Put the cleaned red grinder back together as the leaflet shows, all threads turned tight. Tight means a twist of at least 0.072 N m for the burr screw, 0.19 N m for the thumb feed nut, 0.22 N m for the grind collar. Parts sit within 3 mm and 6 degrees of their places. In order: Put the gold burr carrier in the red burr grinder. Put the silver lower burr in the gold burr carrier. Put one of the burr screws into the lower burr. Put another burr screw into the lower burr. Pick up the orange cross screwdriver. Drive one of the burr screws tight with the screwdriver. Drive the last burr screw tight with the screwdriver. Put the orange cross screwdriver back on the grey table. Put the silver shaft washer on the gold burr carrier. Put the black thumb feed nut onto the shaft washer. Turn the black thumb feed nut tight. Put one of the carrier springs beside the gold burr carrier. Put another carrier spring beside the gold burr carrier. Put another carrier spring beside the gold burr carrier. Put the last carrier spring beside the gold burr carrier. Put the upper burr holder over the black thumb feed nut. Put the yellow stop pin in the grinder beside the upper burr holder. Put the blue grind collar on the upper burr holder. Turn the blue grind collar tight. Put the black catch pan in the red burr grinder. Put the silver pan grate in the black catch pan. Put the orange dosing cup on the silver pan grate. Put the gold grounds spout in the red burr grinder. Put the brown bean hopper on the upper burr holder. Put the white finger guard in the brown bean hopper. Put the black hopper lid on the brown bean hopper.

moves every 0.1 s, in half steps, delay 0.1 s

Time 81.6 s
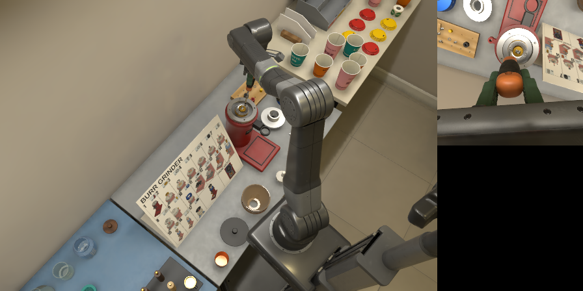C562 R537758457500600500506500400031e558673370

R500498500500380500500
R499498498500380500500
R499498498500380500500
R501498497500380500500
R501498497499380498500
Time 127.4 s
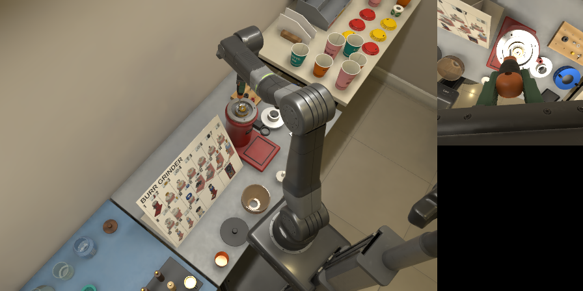C562 R529758447500600500478500598031e557670364

R503498496500380500500
R503498496500378500500
R503498496500378500500
R504498498501380502500
R502498499501388502500
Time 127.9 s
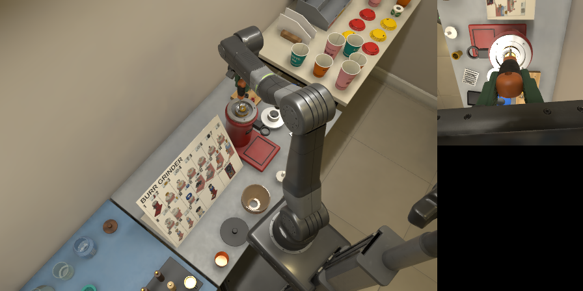C562 R530758447500600500406500534031e558670364

R502498499500430500500
R501498497502474499500
hold
R501498497500500500500
hold
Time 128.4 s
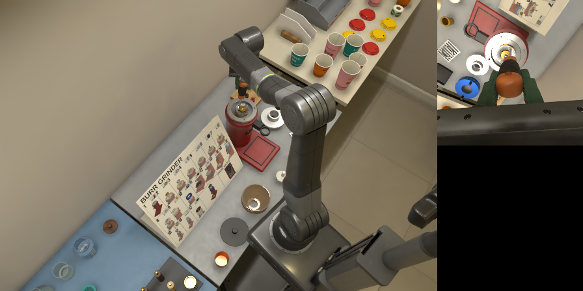C562 R530758447500600500400500503031e558670364

hold
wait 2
R501506497
R500512496500506500500
R500510496500542500500
R500502496500582500500
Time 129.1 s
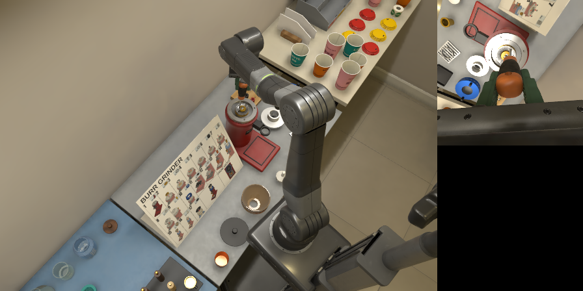C562 R530760447500600500401500516031e557670364

R499502498501602502500
R499502498501606502500
R499502498498606501500
R497502499500606500500
R499502498501606502500
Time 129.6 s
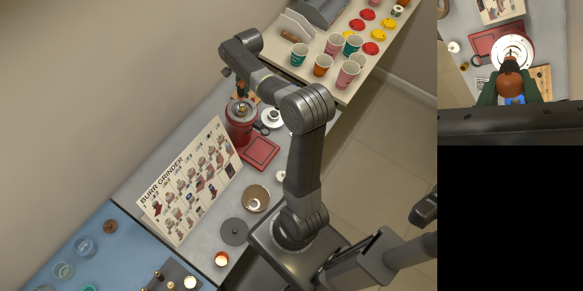C562 R529760447500600500447500585031e557671365

R499502498501606502500
R500502500501608502500
R498502501500606500500
R500502500501596502500
R500502500501586502500
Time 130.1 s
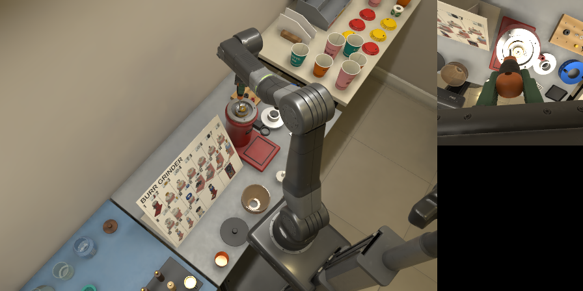C562 R529760448501600500540500592031e557671365

R500502500501578502500
R500502500501570502500
R500502500501562502500
R500502500501554502500
R500502500500534500500
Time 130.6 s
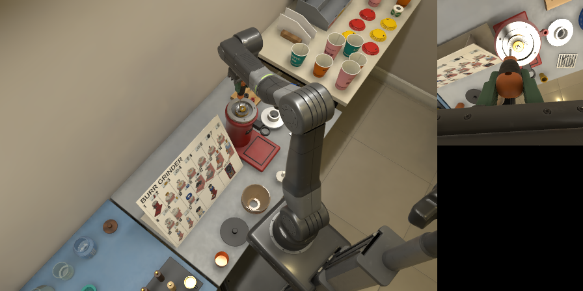C562 R529760448500600500587500549031e557671365

hold
hold
R501502497
R501502497501504502500
R501502497501528502500
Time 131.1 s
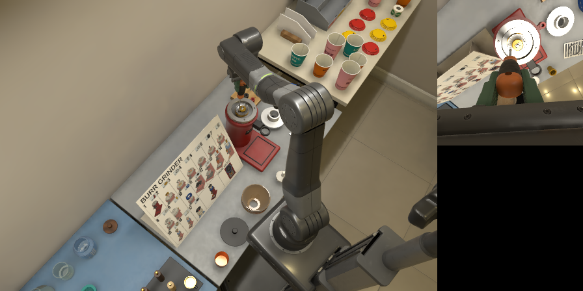C562 R529760448500600500592500539031e557671365

R502502499501556502500
R500502500500568500500
R502502499500572500500
R501502497500572500500
R501502497501568502500
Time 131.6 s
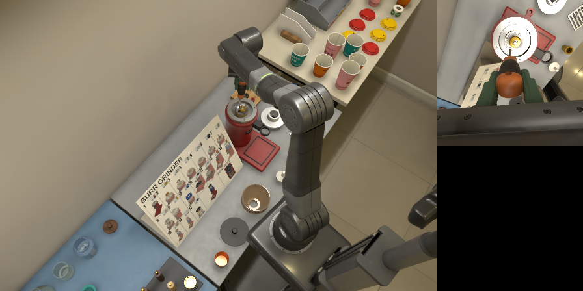C562 R529760448500600500598500482031e557671365

R501502497500544500500
hold
hold
hold
R501502497500530500500
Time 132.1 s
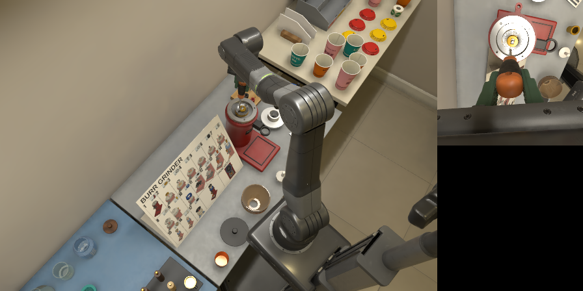C562 R529760448500600500593500462031e557671365

R502502499500558500500
R504502498500570500500
R504502498500572500500
R503502496500574500500
R503502496500570500500
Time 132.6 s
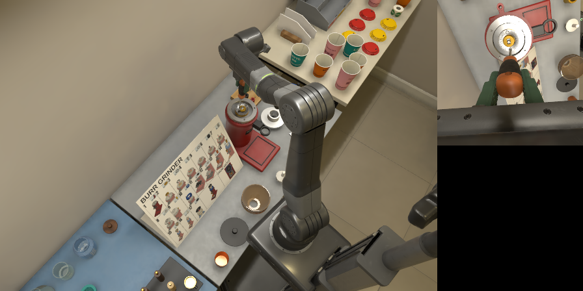C562 R530760448500600500558500419031e557671365

R501502497500546500500
R501502497
hold
hold
R503480496
R507462492500500500500
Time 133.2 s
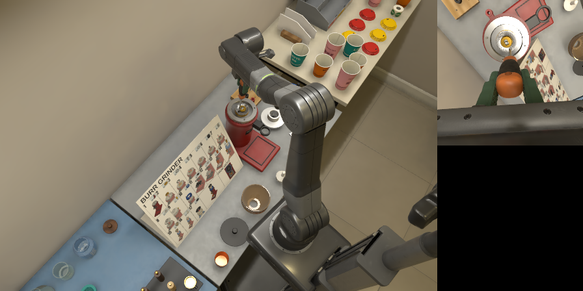C562 R530760448500600500543500410031e558671365

R530460466500488500500
R556466439502474499500
R568492424499466498500
R561538432497462499500
R556558439499462498500
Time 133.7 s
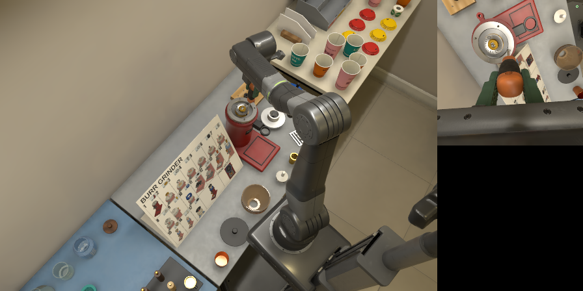C562 R541757436499600501560501420032e566666352

R553564443499464498500
R542574455499470498500
R526578473500476500500
R514568488500486500500
R508548498
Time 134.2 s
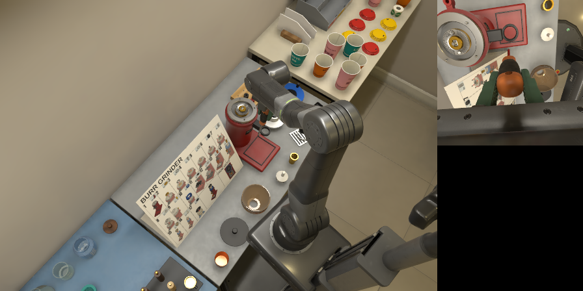C562 R552776425500600500580500440032e567665351

R504524503
hold
hold
hold
R506498508
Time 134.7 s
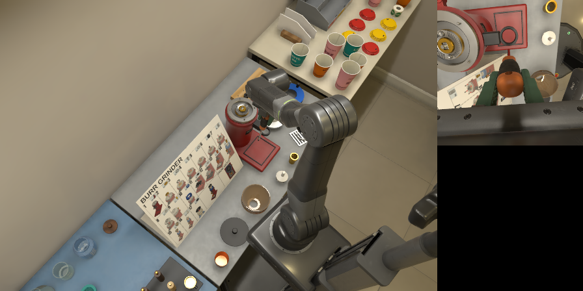C562 R552781426500600500580500440032e567666353

R516498518
R525500530
R529500539
R533504541
R535508540503500496500
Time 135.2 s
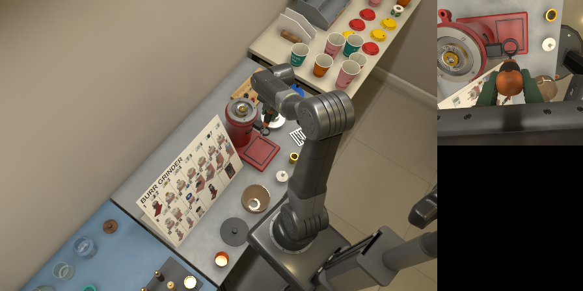C562 R559782435499600500580501440032e567668360

R532514540504500495500
R529518539508500494500
R529522539511500490500
R530524536511500490500
R528528533511500492500
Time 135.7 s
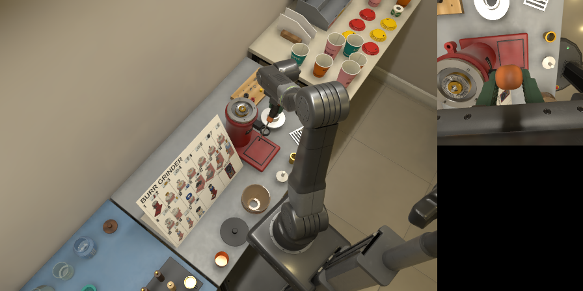C562 R567787446505600506580500440032e567671369

R526530532511500492500
R522534529510500493500
R521538527510500493500
R519540524511500492500
R517542520511498492500
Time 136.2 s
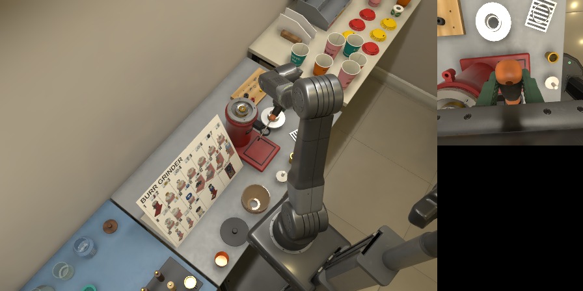C562 R572796453510599513580500440032e566675378

R516544517510498493500
R512546514510500493500
R510542511510500493500
R505536506509500495500
R504526503507500496500
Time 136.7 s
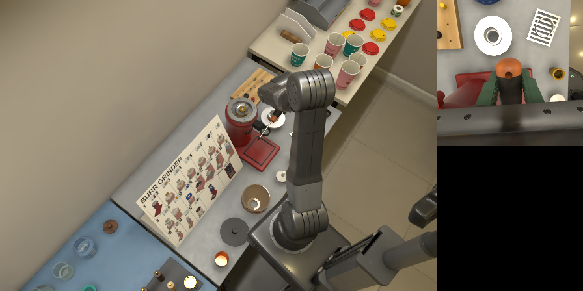C562 R575809457515597520580500440032e564680387

R503518501507500496500
R502510499
hold
hold
hold
R499476498501496497500
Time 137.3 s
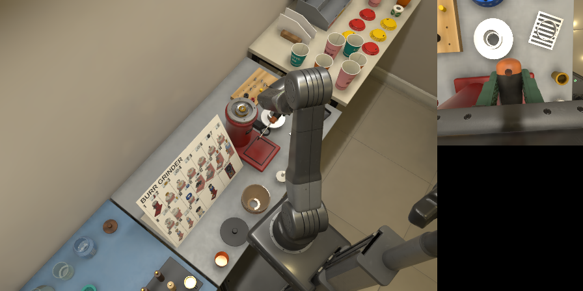C562 R576810457516596522580500440031e564681388

R495450496501490497500
R479422486500470500500
R459404478500450500500
R432400470500432500500
R409408464498420501500
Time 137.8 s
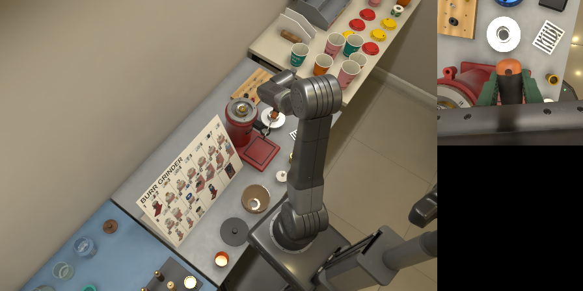C562 R565789452507596528598499478031e565672370

R394422461498416501500
R387434460498412501500
R382448460498410501500
R382460460498410501500
R379470459498412501500
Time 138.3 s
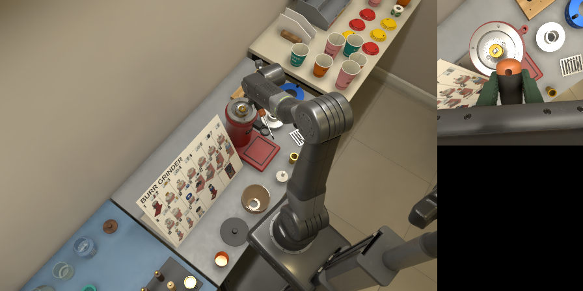C562 R538775443487596525587499549031e565666354

R379478459498412501500
R378488458498410501500
R378496458498410501500
R377508456498410501500
R379518455500412500500
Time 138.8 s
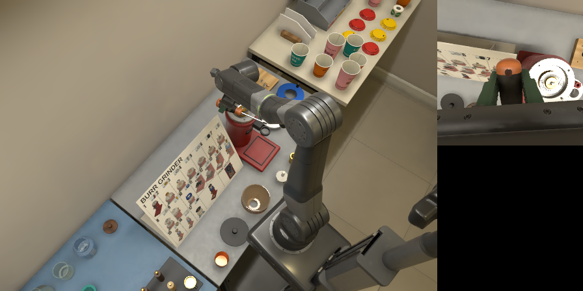C562 R506772432474596507523499597031e556668356

R379532455500412500500
R381542454497414499500
R386558456497418499500
R393570459498422501500
R403582461500430500500
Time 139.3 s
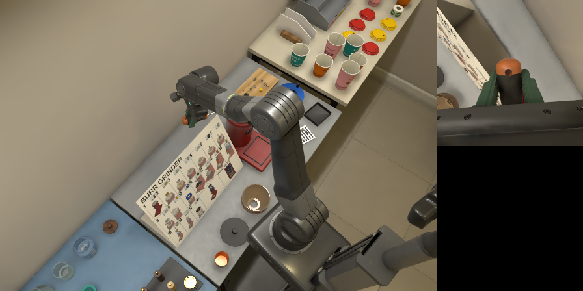C562 R475785421477596486448500586031e536678366

R411592463500440500500
R422602467500458500500
R431610471501474502500
R441616474501488502500
R449622477
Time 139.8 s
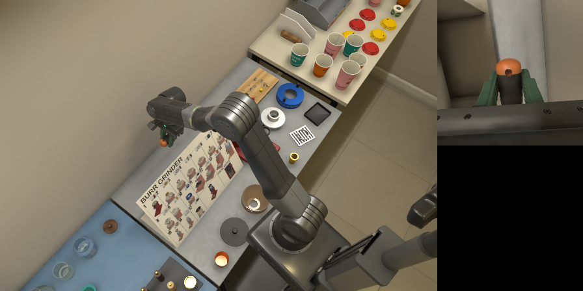C562 R453815412484596479422500562031e513695373

R458628481
R469628484
R480620488
R488608490
R495584494
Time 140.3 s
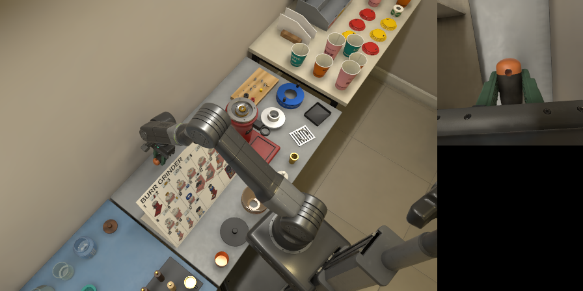C562 R446847408483596479422500562031e498716378

R498556496
R501526497
R502508499
hold
hold
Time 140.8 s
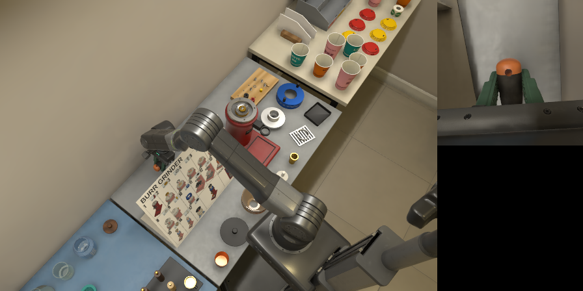C562 R446852408483596479422500563031e495721379

hold
hold
R503498501
R504498503
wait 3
R502516499498500501500
R502534499
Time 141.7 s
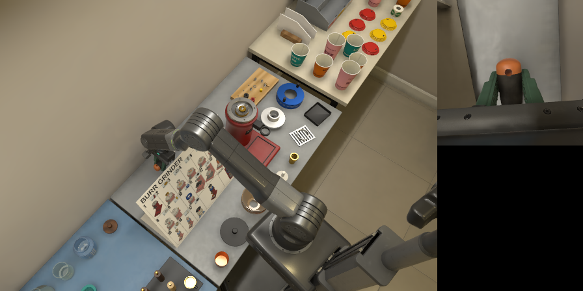C562 R446855408483596478422500563031e495722379

R502542499
R502536499
R504530498
R502520499
R502508499
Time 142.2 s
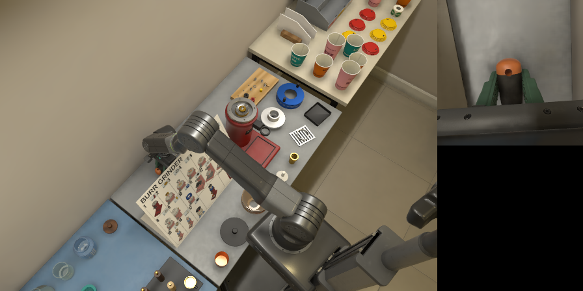C562 R446863408483596479422500563031e492729381

R502500499
hold
hold
R500500500500500500510
hold
R502498499
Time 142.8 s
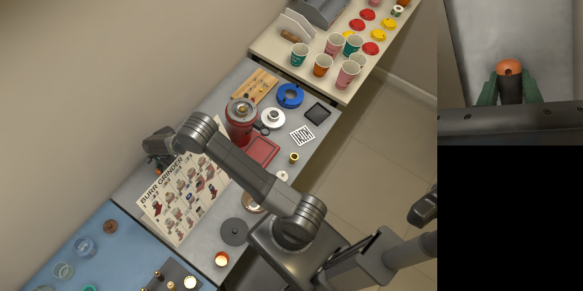C562 R446863408483596479422500563042e491730381

hold
hold
hold
R503490501
R505476504
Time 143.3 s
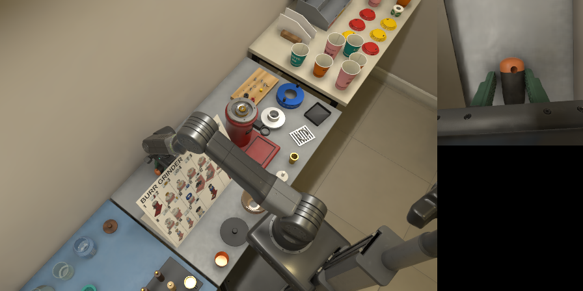C562 R446863408483596479422500563041e492729381

R509462509
R512452510
R511444508
R508436507
R505422506
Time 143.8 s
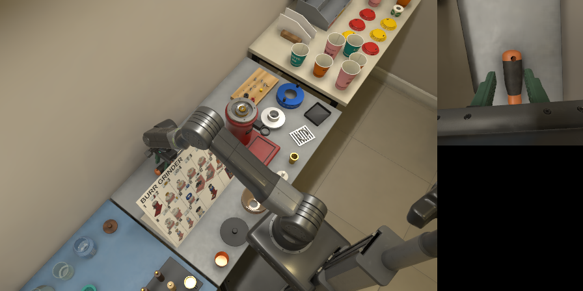C562 R448850410483596479422500563041e497719380

R505402504
R504386503
R503378501
R502376499
R502376499
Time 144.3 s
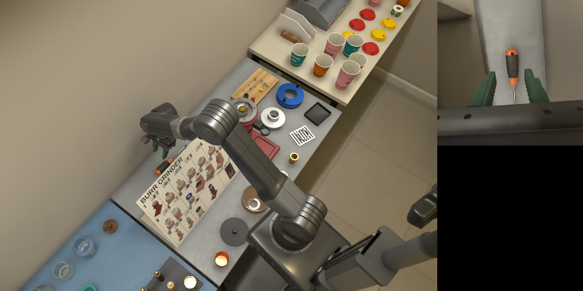C562 R448817411483596479422500563041e507701374

R502376499
R502376499
R501382497
R501394497
R502414499
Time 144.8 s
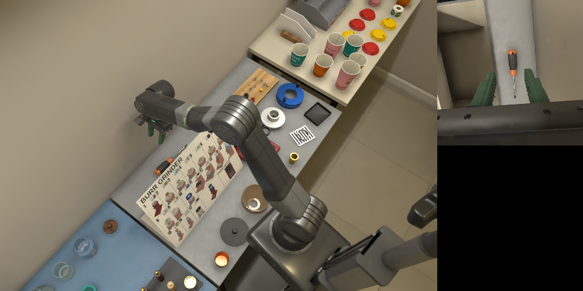C562 R448786411483596479422500563041e518688367

R502440499
R502466499
R502486499
hold
R502498499
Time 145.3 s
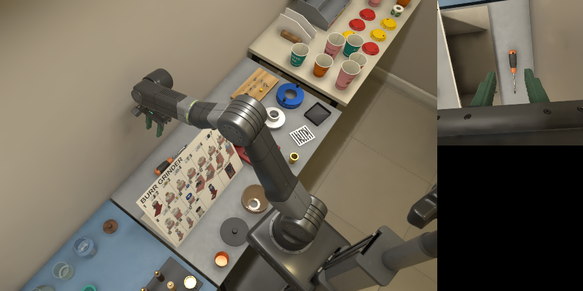C562 R448780411483596479422500563041e521686365

hold
B500498500
B499494501
B498487502
B497479503
B496471504
B496464505
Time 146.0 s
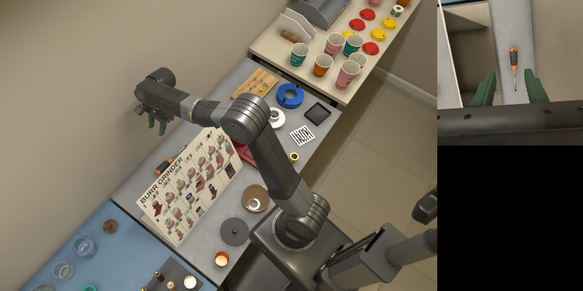C562 R454780415483596479421500562041e527686370

B495458506
B494453507
B493447508
B493442509
B493438510
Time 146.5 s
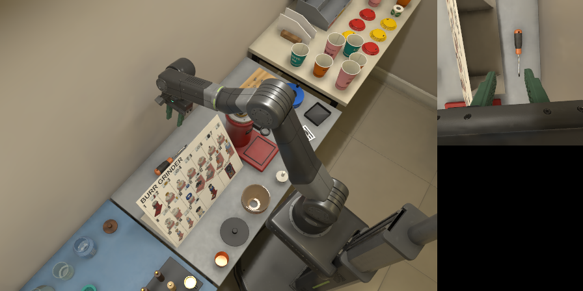C562 R473780427484596478420500560041e547686384

B492434510
B492431510
B491429510
B491428511
B491427511
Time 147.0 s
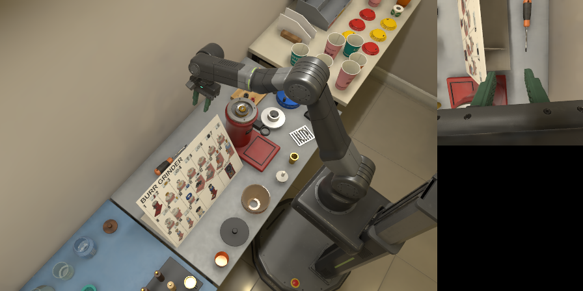C562 R496780443485596478418500557041e574686405

B492427511
B492428510
B491430510
B491433510
B492435510
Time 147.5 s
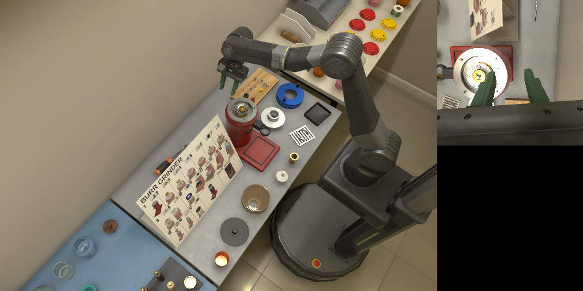C562 R522780463486596477416500554041e601686428

B493439509
B493443508
B494449508
B494454507
B495460506
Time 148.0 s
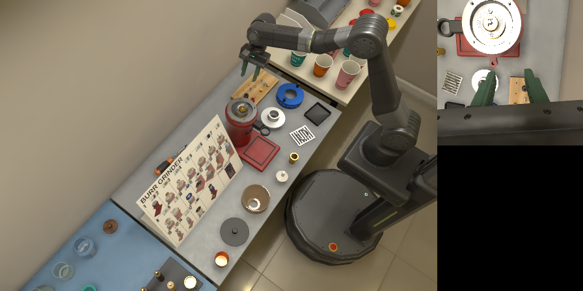C562 R543780481486596476414500551041e621686446

B496466505
B497474504
B497481503
B498488502
hold
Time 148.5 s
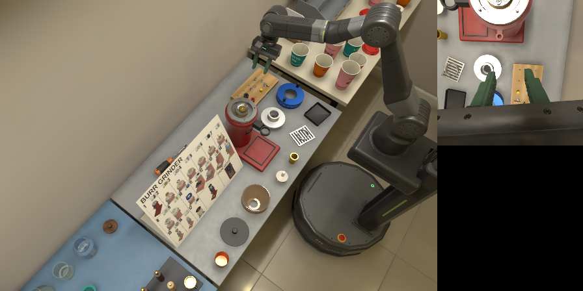C562 R551780488487596476413500550041e630686454

hold
hold
hold
hold
R505484509502504499487
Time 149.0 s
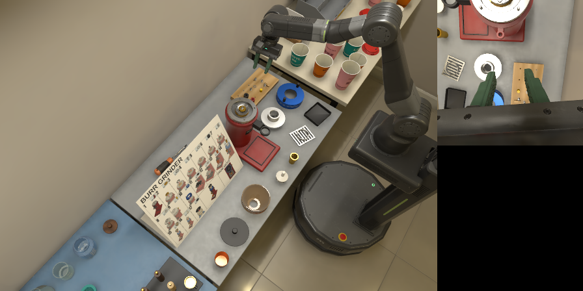C562 R551780488487596476413500549041e630686454

R507480521504510498500
R509516543505516497500
R511566560507522496500
R508598568508526494500
R510606567510528493500
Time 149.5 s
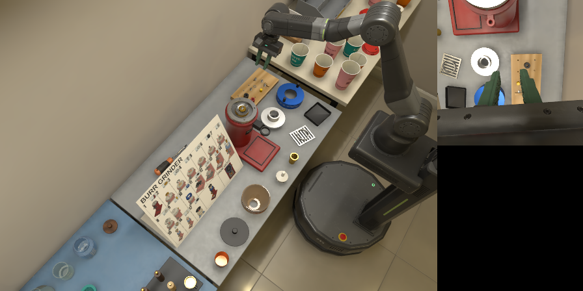C562 R553787498487597482421500561028e627690460

R509610565510528493500
R510612562510528493500
R509614561511530490500
R508614559509530491500
R507616557509528491500
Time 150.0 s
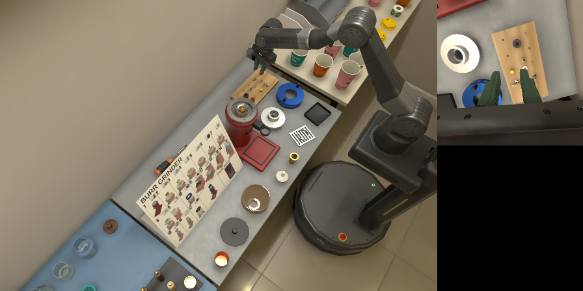C562 R555821517493600494442501581028e615707470

R510614553509526491500
R507608544507524492500
R506596533505522493500
R506574520504516495500
R504548507504508498500
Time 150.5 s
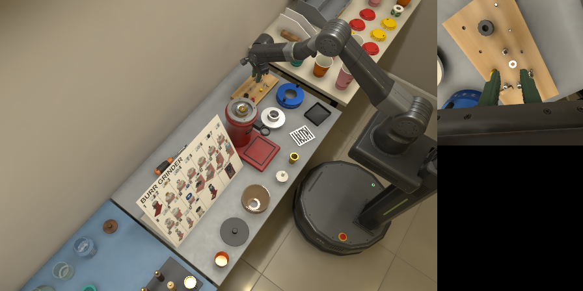C562 R556848527500600499460500591028e607727479

R503522501
hold
hold
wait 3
R499498498
hold
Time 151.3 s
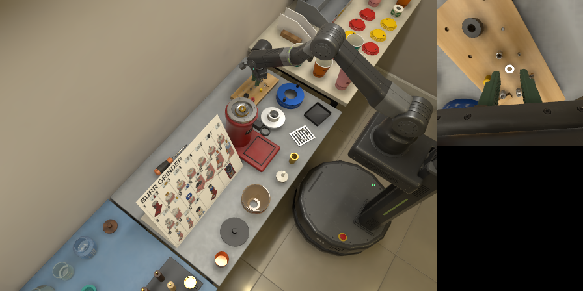C562 R556851528500600500461500592028e606730479

hold
hold
R504516498
R506532499
R506536499
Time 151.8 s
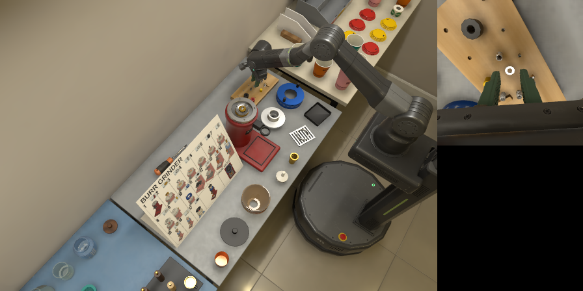C562 R557855527500600500461500592028e605732480

R504526498
R502514499
hold
hold
R502498499500502500496
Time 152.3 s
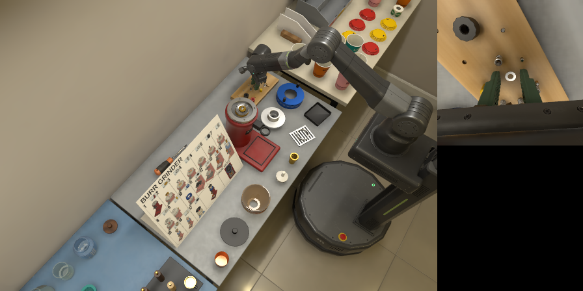C562 R557858527500600500461500592029e604734480

hold
R502498499500500500500
hold
hold
R500498500500500500496
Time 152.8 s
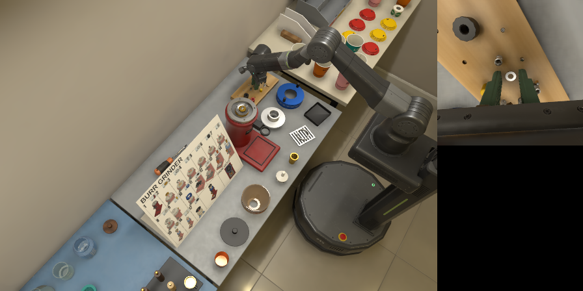C562 R557858527500600500461500592020e604734480

hold
R502500499500500500496
hold
R502498499500500500496
hold
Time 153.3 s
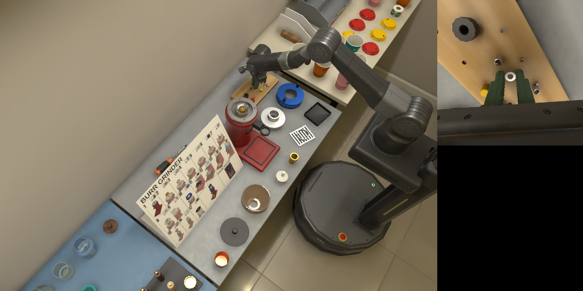C562 R557858527500600500461500592015e604735480

R502498499500500500496
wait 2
R502478499
R501452497500498500500
R497422486500494500500
R492404468500490500500
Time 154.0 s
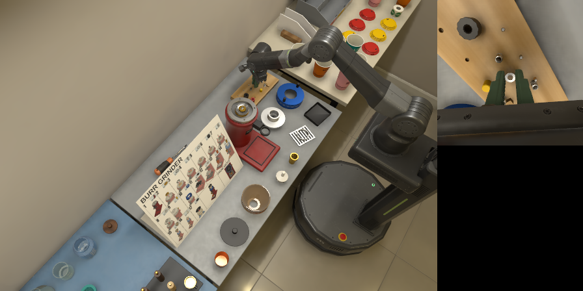C562 R557852527500600500460500592014e606728478

R484394448500486500500
R480394432499484498500
R476398420499482498500
R473402415500482500500
R473406410500482500500
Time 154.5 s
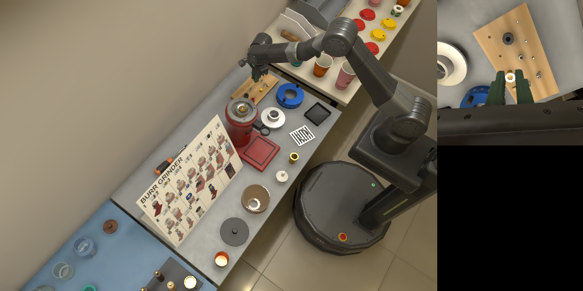C562 R552824510500600500447500585014e611708463

R472410408498482501500
R471414407498482501500
R470416405499482498500
R470420400499480498500
R468426397500480500500
